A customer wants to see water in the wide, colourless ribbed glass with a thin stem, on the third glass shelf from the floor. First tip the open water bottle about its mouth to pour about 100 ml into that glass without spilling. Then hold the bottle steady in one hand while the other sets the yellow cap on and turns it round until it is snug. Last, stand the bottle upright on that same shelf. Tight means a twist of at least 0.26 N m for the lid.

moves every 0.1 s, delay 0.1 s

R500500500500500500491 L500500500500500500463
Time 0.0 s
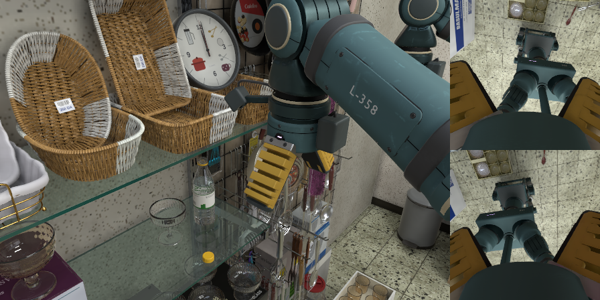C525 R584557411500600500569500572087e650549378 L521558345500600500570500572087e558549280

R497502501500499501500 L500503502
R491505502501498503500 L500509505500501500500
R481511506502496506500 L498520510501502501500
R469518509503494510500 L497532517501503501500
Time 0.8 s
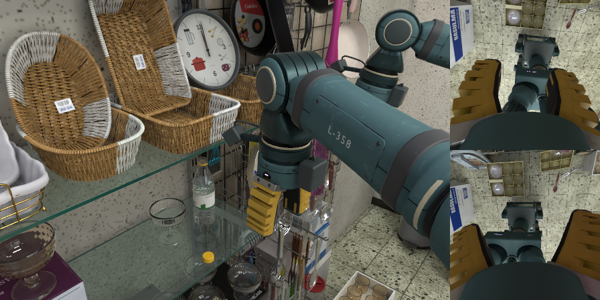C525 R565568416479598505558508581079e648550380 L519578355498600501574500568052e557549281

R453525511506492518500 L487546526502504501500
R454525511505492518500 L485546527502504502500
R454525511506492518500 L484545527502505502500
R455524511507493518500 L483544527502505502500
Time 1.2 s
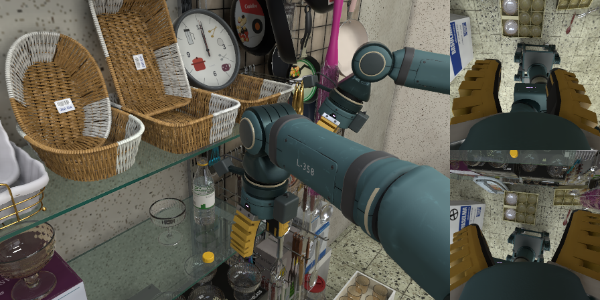C525 R546578420455589508545515588079e645551383 L514597366497600504578500563052e553551287

R456523512507494518500 L481543527502505501500
R457523512506495518500 L480542528502505501500
R459523514507496519500 L479541529503505502500
R460524515508497519500 L478541530503505502500
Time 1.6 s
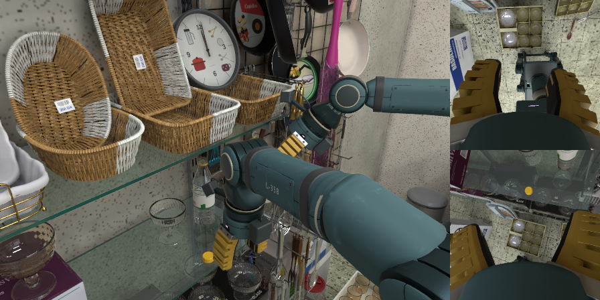C525 R528588425434574512534516593079e639554388 L506615378496600506582500557052e546555298

R463524516508498519500 L478538530503505502500
R464525517508499519500 L477538531502505502500
R468525520509501518500 L478535532502506502500
R470527522509503518500 L478533533503506502500
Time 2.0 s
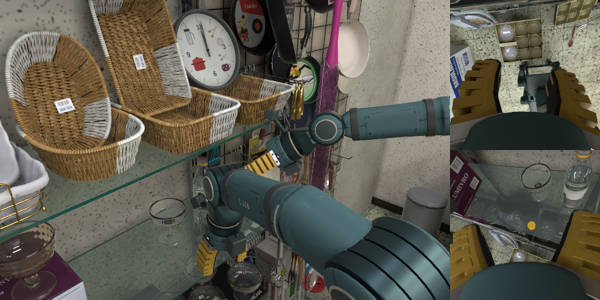C525 R513598432417553517528513595079e633559394 L497631390494599510586500551052e539563311

R473529523509505518500 L480530534503506501500
R477531525509507517500 L482528535503506501500
R482533527510508516500 L486525536503506502500
R486535528510510514500 L489522536503506502500
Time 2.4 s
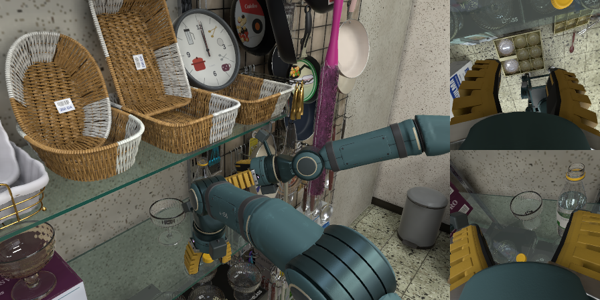C525 R502610442409530529533508594079e624566401 L489643404494599514590500543052e532575324

R491539528510512513500 L494518536503506501500
R494541528510513512500 L497515536503505501500
R499541526509513509500 L501510534
R502536522507512507500 L505507530
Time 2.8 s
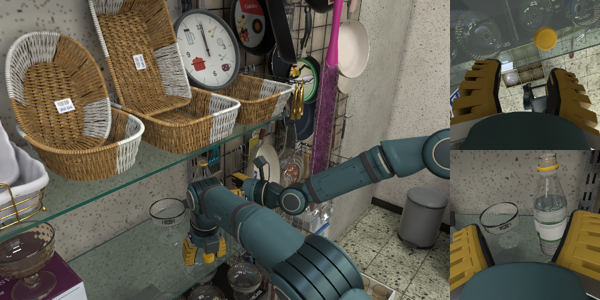C525 R499626453412509546547502588079e611576405 L486651419493598518593500536052e530589336

R503526516505510505500 L506504521
R503518509503507503500 L505501513
R502509504 L502500507
R501504502
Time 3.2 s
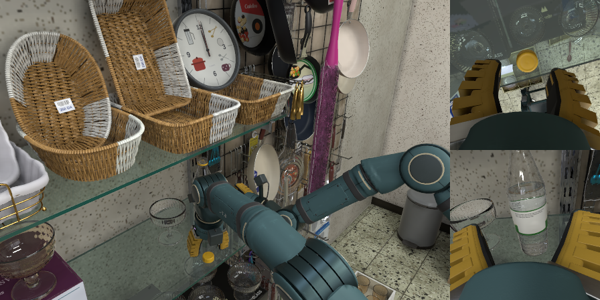C525 R500636459418500557557500582079e603585407 L488652427493598518593500536052e532597344

hold
hold
R499499500
R495499503 L500503500500501500500
R490500507 L500506501
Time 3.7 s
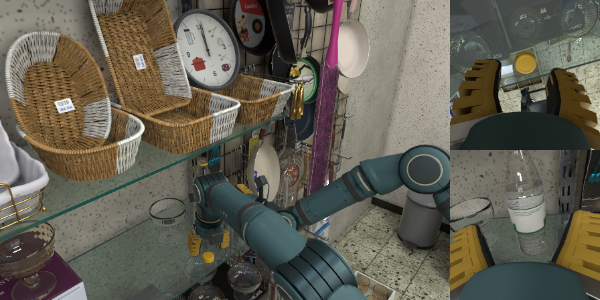C525 R500637460418500557557500582079e603585407 L488652427493598518593500536052e532598345

R482500513 L500511503
R475500518 L499515503
R472500520 L499516503
R471500520 L499514502
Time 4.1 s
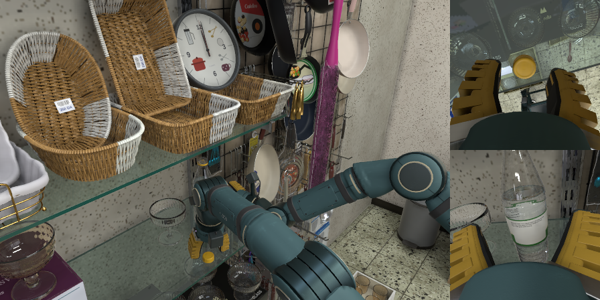C525 R493636465418500557557500582079e598591408 L488656428493598518594500535052e532600345

R474499518 L499509502
R478500516 L500506501
R484500511 L500503501
R490500507
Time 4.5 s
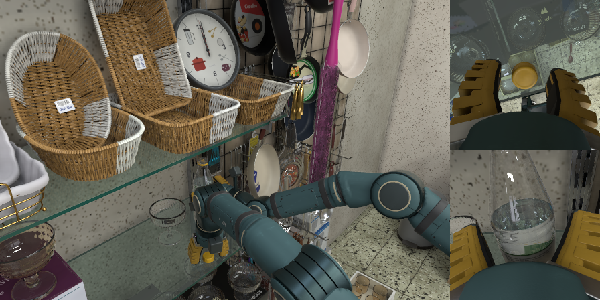C525 R482636472418500557557500582079e591602408 L488660429493598518593500535052e532602346

L500500500
hold
hold
hold
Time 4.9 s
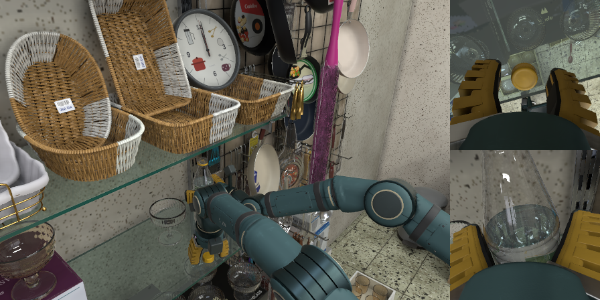C525 R480636474418500557557500582079e589606408 L488661429493598518593500536052e532602347

R500500500501500500473 L500500500500500500467
hold
R500500500500500500500
hold
hold
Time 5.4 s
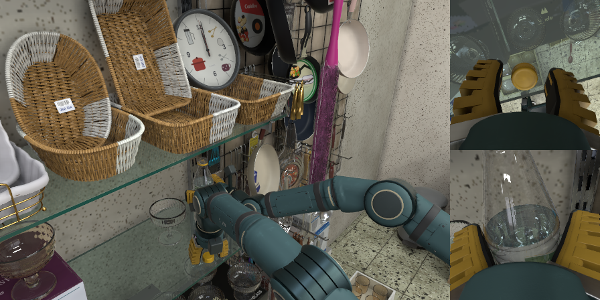C525 R480636474418500557557500582072e589606408 L488661429493598518593500536040e532602347

hold
hold
hold
L500501500500500500491
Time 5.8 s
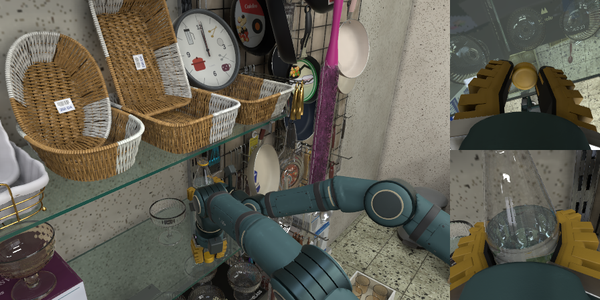C525 R480636474418500557557500582054e589606408 L488660429493598518593500536027e532602347

hold
hold
hold
hold
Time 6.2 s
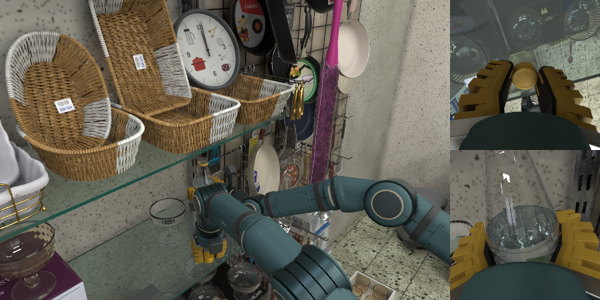C525 R480636474418500557557500582054e589606408 L488660429493598518593500536027e532602347

hold
hold
R500493501501500499500 L499497498
R501486503503500498500 L497492494501500500504
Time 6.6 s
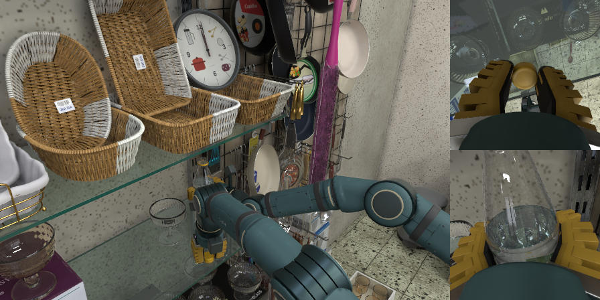C525 R480636474418500557557500582054e589606408 L488660429493598518593500535027e532602347

R503480505508502495500 L494488483
R505481506511504492500 L492485472500499500500
R505487504513507490500 L491485466500492500500
R504495502513509489500 L492487466500485500500
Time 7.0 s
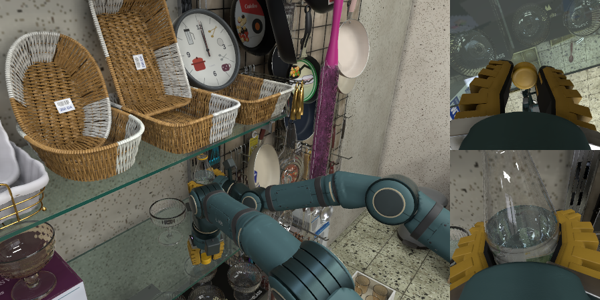C525 R481631476419500559558491581054e589603406 L486657425493598519593500536026e530595340

R503499499512511489500 L494487466500482500500
R503500497511513489500 L496484467500482500500
R503499494511514489500 L499481470500482500500
R503501492510514489500 L502479473499483500500
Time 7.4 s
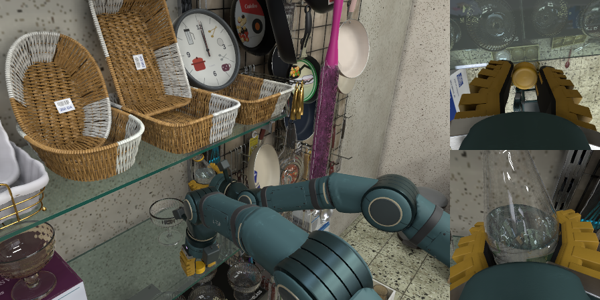C525 R482629476429500570566465567054e583600397 L483651409488598517583500556027e531582330

R503503491509514489500 L505477477499484500500
R503504489508514488500 L508475479500484500500
R503504487508514487500 L511472482500484500500
R503505486508514487500 L514469485500484500500
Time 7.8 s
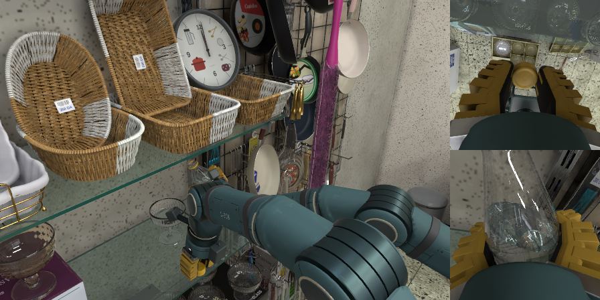C525 R484631473444500583570447548054e576601387 L485641399484598514566500575027e536572322

R503506486507514486500 L516466489499484500500
R503508486507513485500 L518464492499484500500
R502508485506512484500 L521460495500483500500
R503509486506511484500 L523458497500483500500
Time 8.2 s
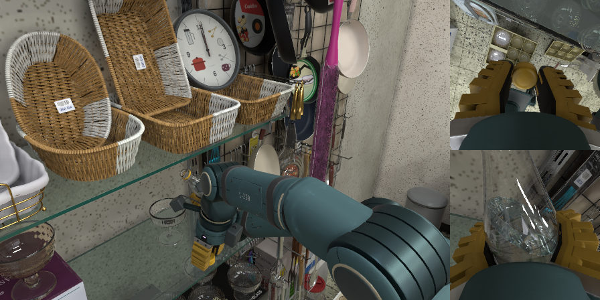C525 R485633467461500592565429528054e571604380 L491627394482598510547500588027e543564318

R503508488506509483500 L525456500500482500500
R504508491505507483500 L525457501499482500500
R504506494504505484500 L522460502499483500500
R503504496504503486500 L519467502500486499500
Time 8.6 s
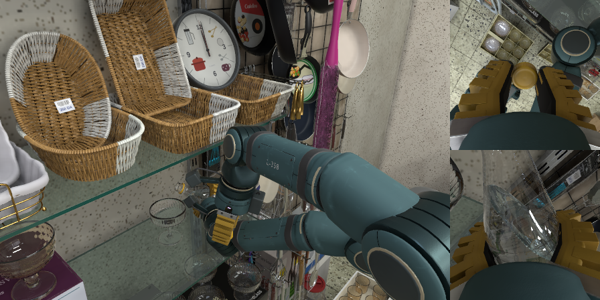C525 R486637462473500596549414514054e569608377 L501610393480598505524500597027e550559316

R502501499503501490500 L512480501500491499500
R501500500501500494500 L507488501500494500500
R501499500500500497500
R501499500500500498500
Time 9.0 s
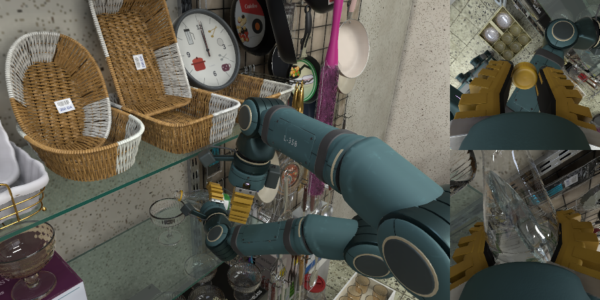C525 R487638461476500597536407509054e568608376 L507600394480598502508500600027e554558317

hold
hold
hold
R501499500500500498500
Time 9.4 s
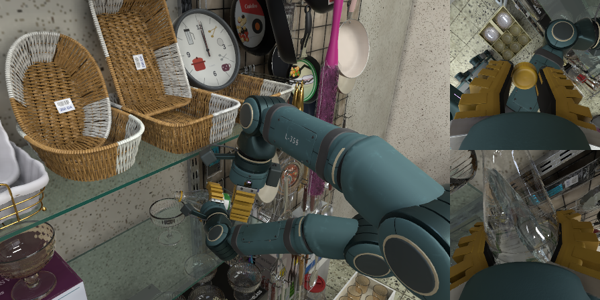C525 R487638462476500597535407509054e568608376 L507599394479598502507500600027e554558317

R501499500501500495500
R501498500502500493500
R502497499503500492500
R502496499502500492500
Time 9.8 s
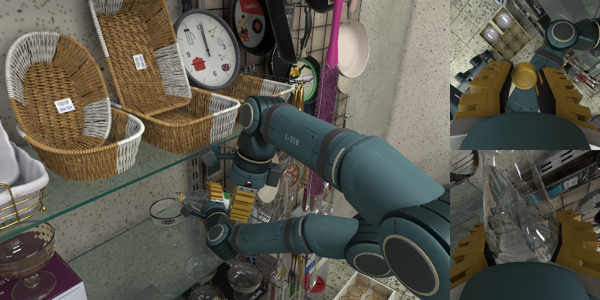C525 R487638462476500597530405508054e568608376 L507599394479598502508500600027e554558317

R501496500501500493500
R500497500501500496500
R500498500501500497500
hold
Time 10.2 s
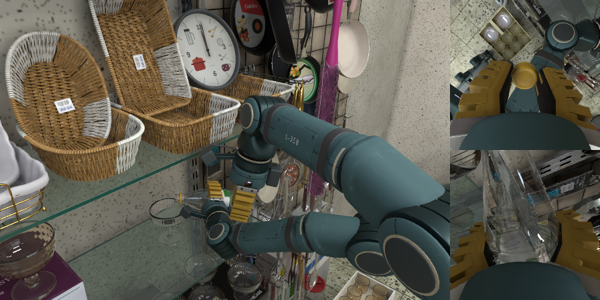C525 R488637462476500597521402505054e569607376 L507599394479598502508500600027e554558317

R501498500500500498500
R501498500500500498500
R500498500500500498500
R500498499501500498500
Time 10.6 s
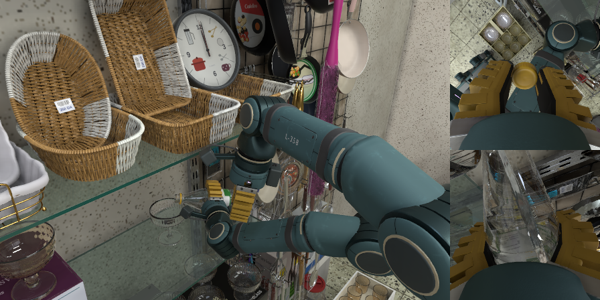C525 R488637462476500597519402505054e569606376 L507599394479598502508500600027e554558317

R501498499501500498500
R501498500500500498500
R500498500500500498500
R500498500500500498500
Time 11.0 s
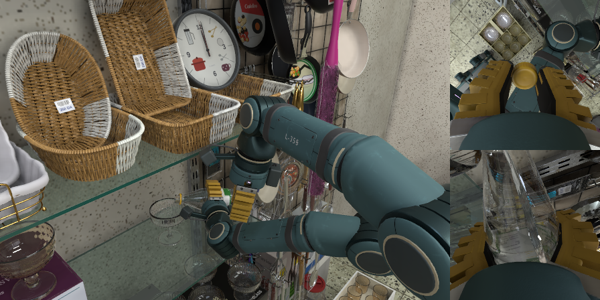C525 R488636462476500597517401504054e569606376 L507599394479598502508500600027e554558317

R500498500501500498500
R500498500501500498500
R501498499500500498500
R501498500500500498500
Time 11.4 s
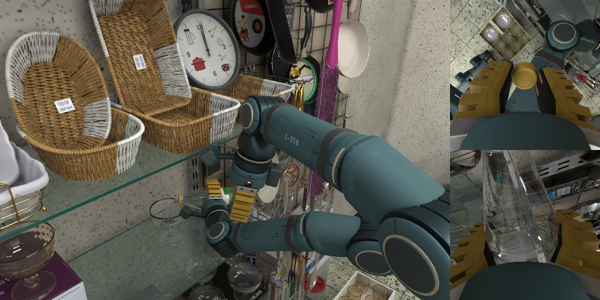C525 R488636462476500597514401503054e569606376 L507599394479598502508500600027e554558317

R500498500500500498500
R500499500500500498500
R500499499500500498500
hold
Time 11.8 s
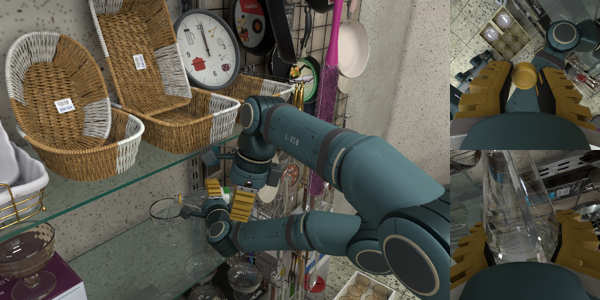C525 R488636462476500597512401503054e569606376 L507599394479598502508500600027e554558317

R500498500501500498500
R500498500
hold
R501498500500500499500
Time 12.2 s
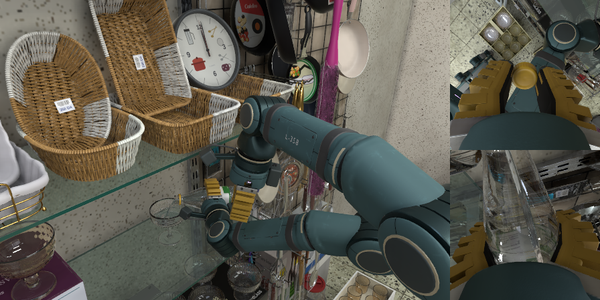C525 R488635462476500597510401502054e569606376 L507599394479598502508500600027e554558317

R501498500500500498500
hold
hold
R500499499500500499500
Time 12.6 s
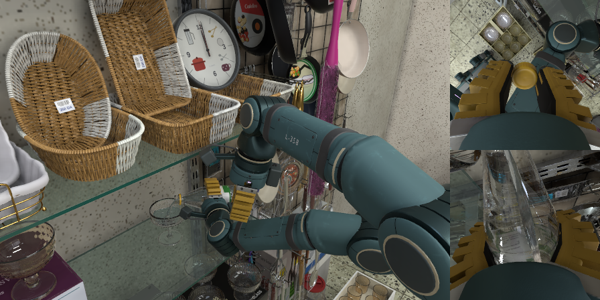C525 R488635462476500597509400502054e569605376 L507599394479598502508500600027e554558317

hold
hold
R500499500500500499500
hold
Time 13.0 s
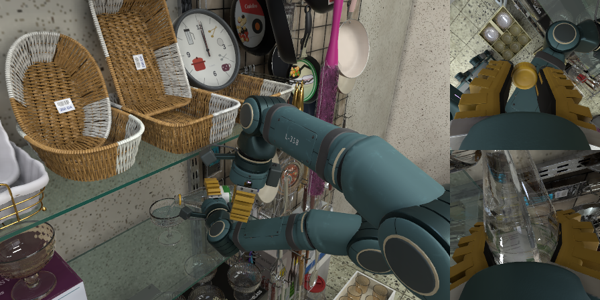C525 R488635461476500597508400502054e569605376 L507599394479598502508500600027e554558317

hold
hold
hold
hold
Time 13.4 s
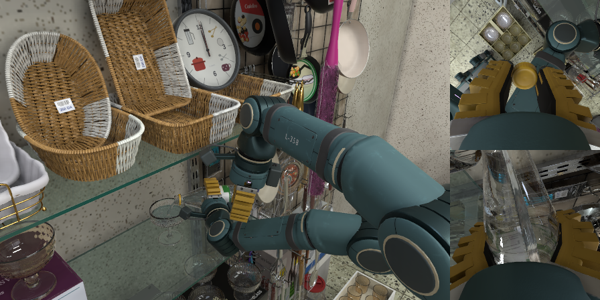C525 R488635461476500597508400502054e569605376 L507599394479598502508500600027e554558317

hold
hold
hold
R500499500500500500500
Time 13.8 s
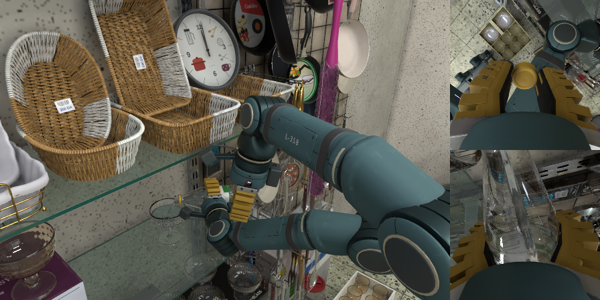C525 R488635461476500597508400502054e569605376 L507599394479598502508500600027e554558317

R501501500499500504500 L500499500
R501503500498500509500
R500504500497500514500 L501499500
R498504499496500517500
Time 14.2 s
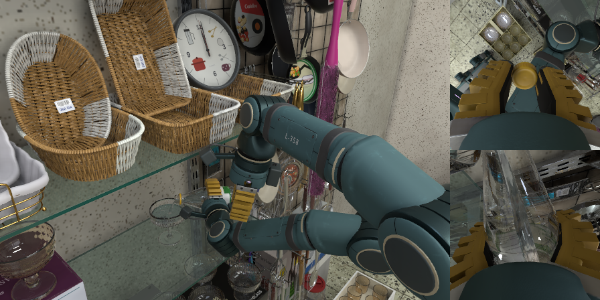C525 R488635462476500597514401503054e569606376 L507599394479598502508500600027e554558317

R499502498495500518500 L501499499500498500500
R500499496495500518500 L500500499500497500500
R504494493496500518500 L501499500500495500500
R507491489496500518500 L501499500500495500500
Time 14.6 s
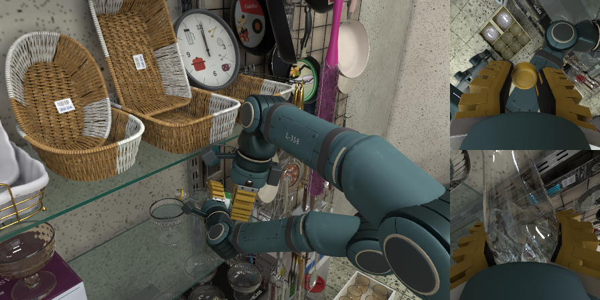C525 R488637461476500597536407509054e569606376 L507599394479598501506500600027e554558317

R512488486495500518500 L502499501500494500500
R515488483495500518500 L502500500500494499500
R517488480495500518500 L503500501500493499500
R519490478495500518500 L504500502500493500500
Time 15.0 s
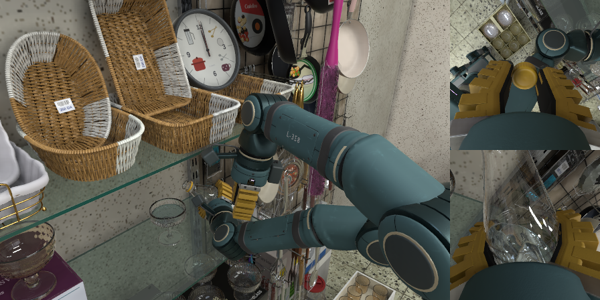C525 R492632455476500597562423515054e571597372 L508599394480598500497500600027e555558319

R521491476495499518500 L505499503500493500500
R522492475496499518500 L506499503500492500500
R522494473495499518500 L507500503500492500500
R521496472495498518500 L507501503500492500500
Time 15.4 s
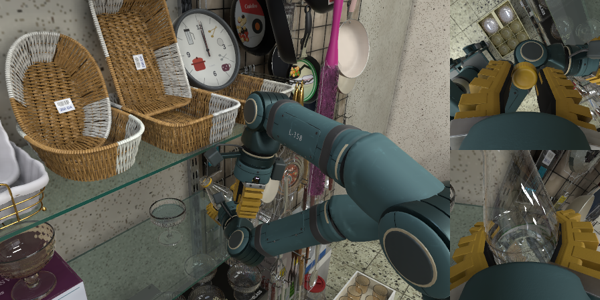C525 R499629447474500597577440521054e577584366 L509599395480598498488500599027e556558321

R521498471495497518500e514478485 L507500504500492500500
R520500471495497518500 L508500504500492500500
R518502470494496517500 L508501504500492500500
R516504470494495517500 L508502505500491500500
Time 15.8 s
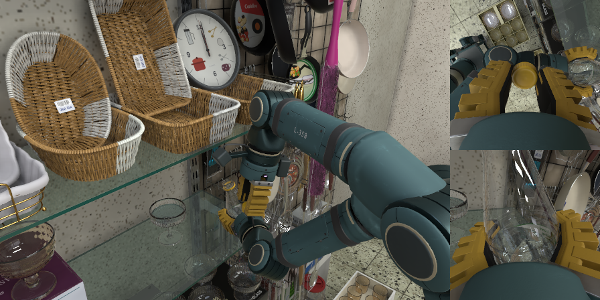C525 R508628435471500596589464527054e583575360 L512599397481598495477500597027e557559323

R514505470494495517500 L509502505500491500500
R513507470494495516500 L510502505500491500500
R516508466495492512500 L512503506500489500500
R518507465497489507500 L513505507500486500500
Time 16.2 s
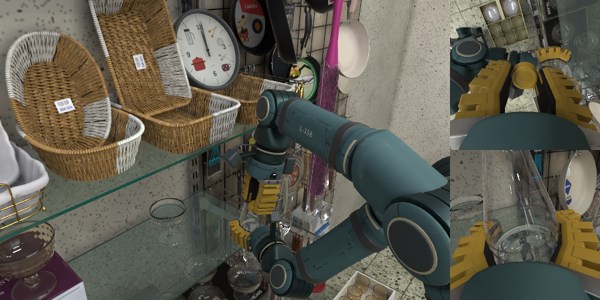C525 R515630421463500593593493537054e588569357 L516600399482598493463500593027e559560325

R514508469498488503500 L513506507500485500500
R506508475499488501500 L511507506500487500500
R499506485500491499500 L506506504500491500500
R497504492500494499500 L503504502500495500500
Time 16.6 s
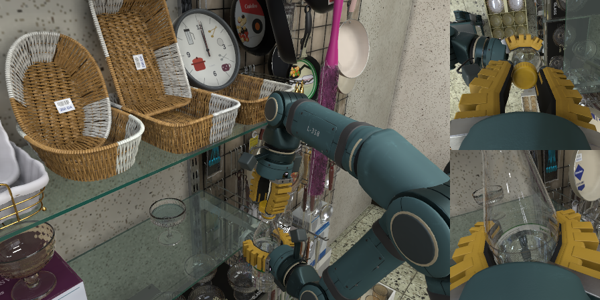C525 R521634408448500586586500552054e593565354 L521602402483598489446500584027e562561329

L502501501500497500500
R500500499500499500500
hold
hold
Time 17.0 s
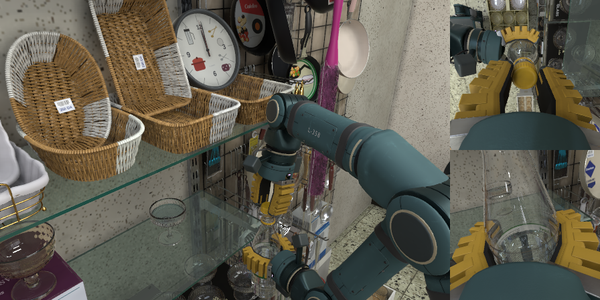C525 R520635406444500583583500556054e593564354 L522603402484598488441500581027e562561330

L500501500
L501503500
L501504500
L501504500
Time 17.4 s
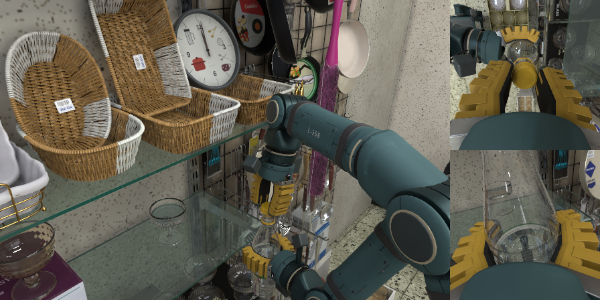C525 R520635406444500583583500556054e593564354 L522603402484598488441500581027e562561330

L500504500
L500505500
L500505500
L500505500
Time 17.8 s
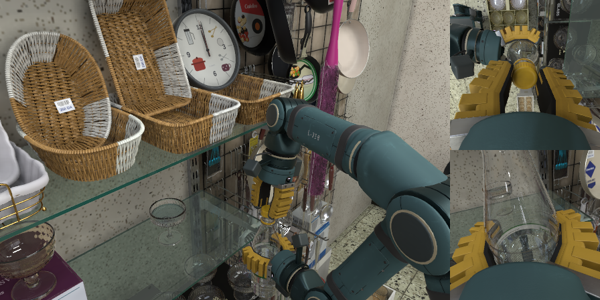C525 R520635406444500583583500556054e593564354 L522605402484598488441500581027e562561330

L500504500
L500504500
L500504500
hold
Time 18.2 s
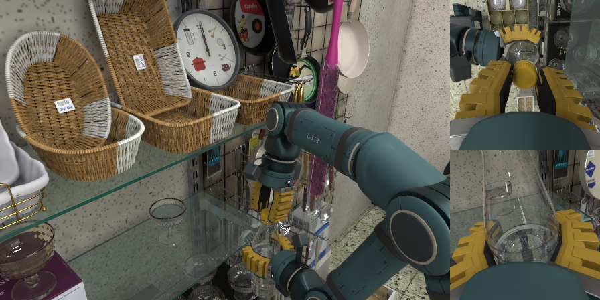C525 R520635406444500583583500556054e593564354 L522607402484598488441500581027e562561330

hold
hold
L500501500501500499513
L500501500502500498500
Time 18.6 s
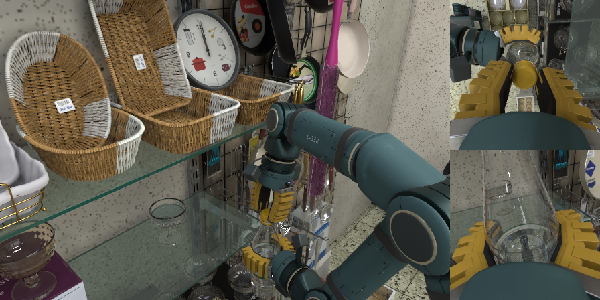C525 R520635406444500583583500556054e593565354 L522608402484598488441500581027e562561330

L500502499503500496500
R500499499 L500502499504500494500
R500500499500500500500 L499502500505500493500
L500501500505500493500
